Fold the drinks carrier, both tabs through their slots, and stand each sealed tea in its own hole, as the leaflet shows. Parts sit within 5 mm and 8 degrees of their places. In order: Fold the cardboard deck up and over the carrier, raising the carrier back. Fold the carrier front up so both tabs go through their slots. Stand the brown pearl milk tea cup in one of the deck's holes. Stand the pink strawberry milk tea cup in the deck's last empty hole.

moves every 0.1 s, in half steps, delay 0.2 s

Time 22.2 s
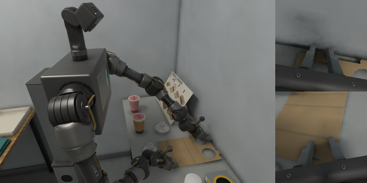C529 R542717424564564542554500416037e461670340 L608712468578561512515501401028e519630498

L467406492502502481500
L460402491503502479500
L453398490503500479500
L449406492503500479500
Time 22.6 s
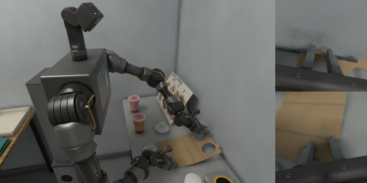C529 R542717424564565542554500416037e461670340 L603694467586550513515500401014e522621511

L467442496
hold
hold
R502502499500500500500 L502502499
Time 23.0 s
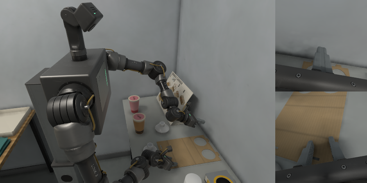C529 R542717424564565542554500416037e461670340 L594679466591540513514500401000e525611517

hold
hold
hold
hold
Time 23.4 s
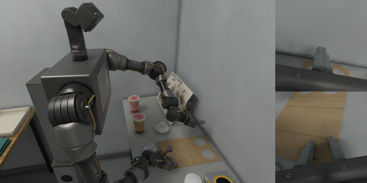C529 R542717424564564542554500416037e461670339 L594679465591540513514500401000e525611517

R501506502 L506512504498500505539
R500508500 L515528504497500513540
L527554505497500521540
L536572505496500529539
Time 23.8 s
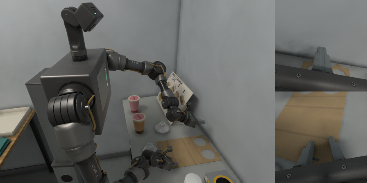C529 R542717424564564542554500416037e461670340 L595680466590542513515500401000e525611518

L537584506495500531500
L535588507495498527500
L531588505496500520500
L527584505499500512500
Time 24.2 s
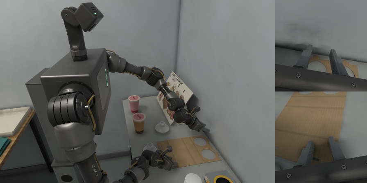C529 R542717424565564542554500416037e461670340 L603698467579560512515500401042e521623513

L521572503
L516560501
L509540500
L504524498
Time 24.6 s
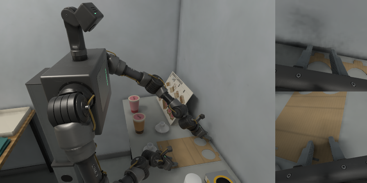C529 R542717424565564542554500416037e461670340 L608713468575564512516500401042e519630501

L502514499
L500510500
L502506499
L502506499
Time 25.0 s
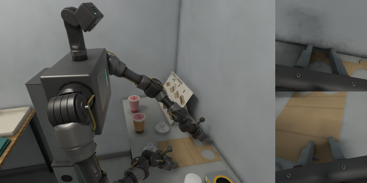C529 R542717424565564542554500416037e461670340 L608717468576564512516500401042e518633497

hold
hold
R500508500
hold
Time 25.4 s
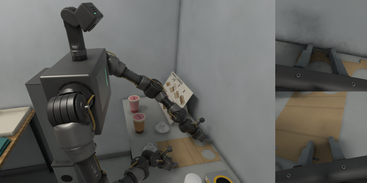C529 R542717424565564542554500416037e461670340 L608717468576564512515500401042e517633496

L503504501500500500460
L502504499500500500460
L502504499500500500460
L501504502499500503462
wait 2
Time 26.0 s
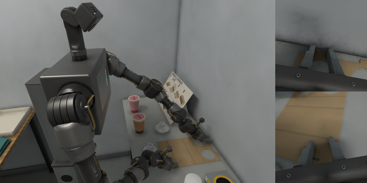C529 R542717424565564542554500416037e461670340 L608717468576564512515500401029e517633496

L501502502500500500500
L501498502499500498500
L501490502501500497500
L501478502501500493500
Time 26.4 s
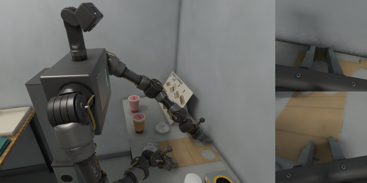C529 R542717424565564542554500416037e461670340 L608717468576564512516500401028e517633497

L500470500502500490500
L500464500501500488500
L498460501502500486500
L496460500502502486500
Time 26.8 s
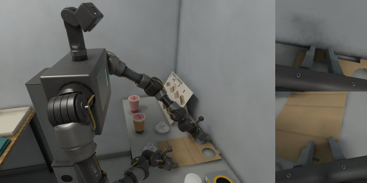C529 R542717424565564542554500416037e461670340 L607713468579560513516500401028e518632500

L496466500501500488500
L497480499501500493500
L500492500
hold
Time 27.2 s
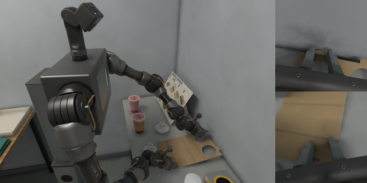C529 R542717424565564542554500416037e461670340 L606705468584553513516500401028e519629506

hold
L500490500501500497500
L496478500501500493500
L491462500501500488500
L488454499502500486500
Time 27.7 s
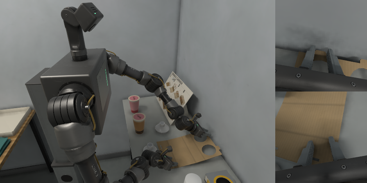C529 R542717424565564542554500416037e461670340 L606703468585551513516500401028e520627508

L483448497502500486500
L480444496502500486500
L476438496504502485500
R499510498 L469436495503500483500
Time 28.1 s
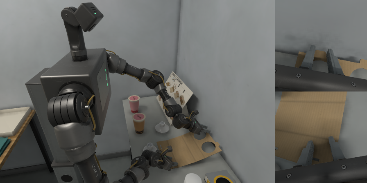C529 R542717424565564542554500416037e461670340 L603693467589543514516500401028e522621512

L471446495502500486500
R497512499 L482472495
hold
hold
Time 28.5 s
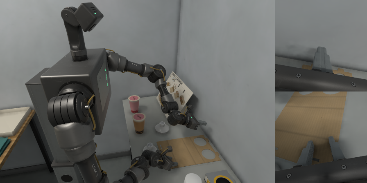C529 R542717424565564542554500416037e461670340 L597681467593533514515500401000e525613514

R503500501500500500500
hold
R500502500 L500500500
hold
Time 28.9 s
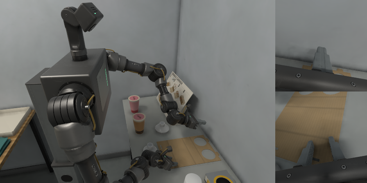C529 R542717424565563542554500416037e461670340 L597681466593533514515500401000e525613514

hold
R502496499 L503508501500500504539
R507490501 L509518500498500510540
R528482502500504500500 L514532502496500520500
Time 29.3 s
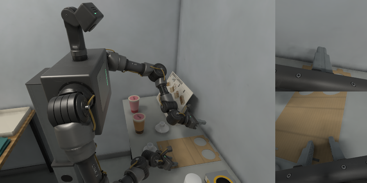C529 R542717424565563542554500416037e461670340 L597681466593533514515500401000e525614514

R551482504500510500497 L517544503495500527531
R580486503500516500500e555492535 L521554505495500531500
R599494502498522501500e575486543 L522560505495500531503
R612496500498524501496e576482554 L522562505496500529500
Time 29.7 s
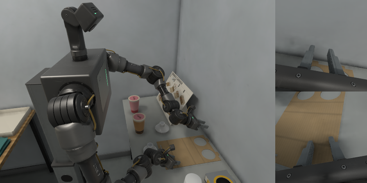C529 R550714425567563539550500414037e467669344 L600688467587547513515500401041e520622517

R614496501501524502496e569482566 L521562501495500522500
R610496501501524502500 L519562502498500514500
R608496502498526501500 L520562504499500507500
R608496502498524501500 L519560502
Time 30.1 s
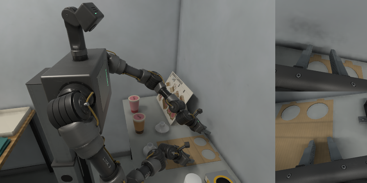C529 R573713425572564527535501406030e482665356 L605701468577563512516500401042e518629510

R604500502498522501500 L517554503
R580508500500518500500 L512542501
R556514501500512500497 L506526499
R529518499500506500497 L500516500
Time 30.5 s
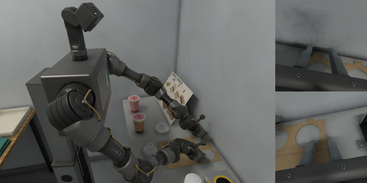C529 R595713426575565515519500402030e496656372 L608714468576564512516500401042e517633500

R513516500500502500497 L500508500
R504514498
R501510502
R498510501
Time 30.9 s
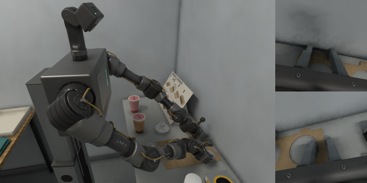C529 R601716426575565512515500401027e500652378 L609717468576564512516500401042e516635496

R498508501
hold
hold
hold
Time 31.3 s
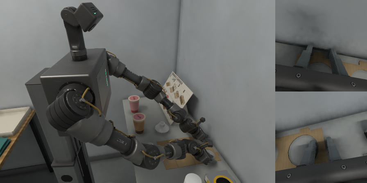C529 R601717426576564512515500401027e500652379 L609717468576564512516500401042e516635496

hold
R500508500498500501473
hold
R499508498
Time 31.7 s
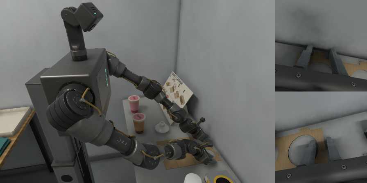C529 R601717426576564512515500401027e500652379 L609717468576564512516500401042e516635496

hold
hold
hold
R499506494
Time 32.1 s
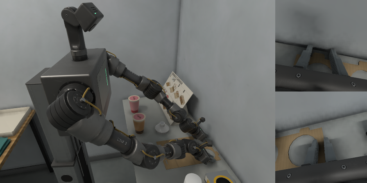C529 R600717427576564512516500401015e500652379 L609717469576564512516500401042e516635497

R498504496
R496500496
R491494495
R489490496
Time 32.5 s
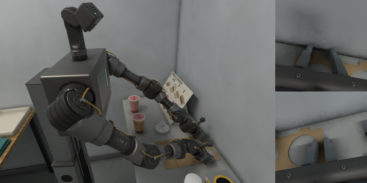C529 R600717426576564512515500401015e500652379 L609717468576564512516500401042e516635497

R490490498
R493492499
hold
hold
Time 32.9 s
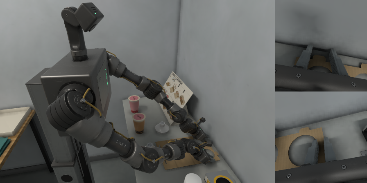C529 R598716426576565511515499401015e498654376 L609717468576564512516500401042e516635496

hold
L498500501
L496500500
L494502501
L493502499
